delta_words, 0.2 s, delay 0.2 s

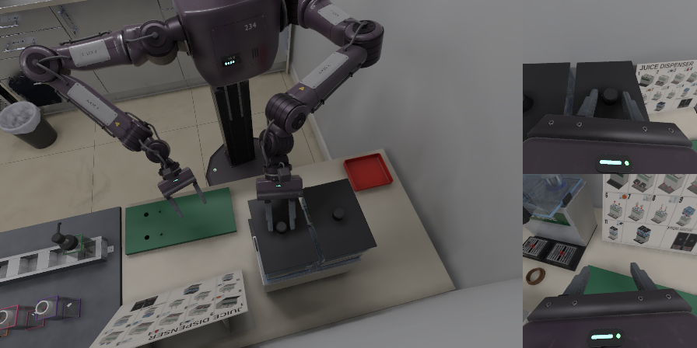R -247 880 347, 42 66 -63, -83 0 -55, 74. L 34 703 227, 6 63 -78, -100 0 -7, 44. Base. Camera 1068, -2 88 47, 100 2 0

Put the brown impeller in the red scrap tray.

R right 0 L left 2 up 27 away 32 tipaway 0 B500500500
